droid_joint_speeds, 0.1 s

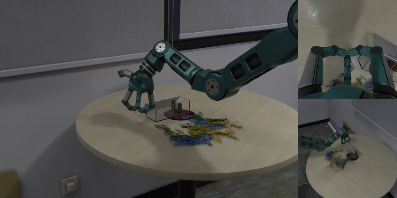R joints -9 44 67 41 -89 105, 640 168 51, 20 7 -98, -3 -100 -7, 8, tips 0 -12 135, 9 5 135, -13 7 136. Torso joints 547. Camera -437 793 524, 80 -50 -32, -53 -85 0

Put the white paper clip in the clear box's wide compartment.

[0.02, 0.01, 0.06, 0.01, -0.07, 0.03, 1.00, 0.000, 0.000, 0.000, 0.000, 0.000, 0.000, 0.000, 0.000, 0.000, 0.000]
